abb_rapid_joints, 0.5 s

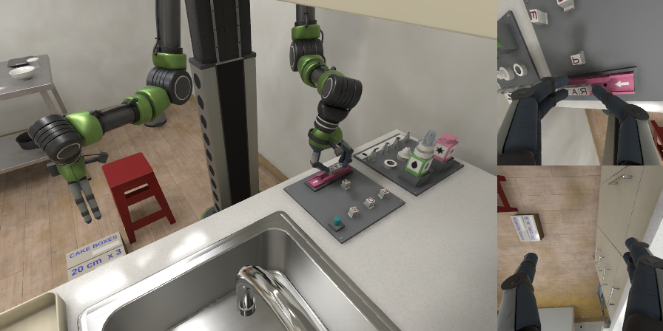R joints 61 8 91 -38 -111 -73, 230 -618 67, 3 -6 -100, 100 6 2, 126, tips 0 -75 146, 12 74 147, -12 74 147. L joints -27 12 87 18 -98 98, 495 32 65, 13 36 -92, -34 -86 -38, 34, tips 0 26 145, 12 -25 147, -12 -25 147. Torso joints 816. Base. Camera 927 -511 589, -68 39 -62, 53 85 -4
T_ROB_R: MoveAbsJ [60.6,7.9,91.5,-38.4,-110.6,-72.9], vmax, fine, tool0;
T_ROB_R: g_MoveTo 126.1;
T_ROB_R: Set_thumb [0.0,-74.9,145.6];
T_ROB_R: Set_index [11.5,73.6,146.7];
T_ROB_R: Set_middle [-11.5,73.6,146.7];
T_ROB_L: MoveAbsJ [-27.0,11.9,87.3,17.6,-97.6,98.4], vmax, fine, tool0;
T_ROB_L: g_MoveTo 34.5;
T_ROB_L: Set_thumb [0.0,26.5,145.3];
T_ROB_L: Set_index [11.5,-25.2,146.5];
T_ROB_L: Set_middle [-11.5,-25.0,146.8];
Set_torso [816.1];
Set_base [0.0,0.0,0.0];

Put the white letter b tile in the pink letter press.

T_ROB_R: MoveAbsJ [60.7,7.8,91.6,-38.4,-110.6,-73.0], vmax, fine, tool0;
T_ROB_L: MoveAbsJ [-20.4,22.8,70.2,21.4,-63.9,141.3], vmax, fine, tool0;
T_ROB_L: Set_thumb [0.0,26.1,145.3];
T_ROB_L: Set_index [11.5,-25.5,146.4];
T_ROB_L: Set_middle [-11.5,-25.3,146.8];
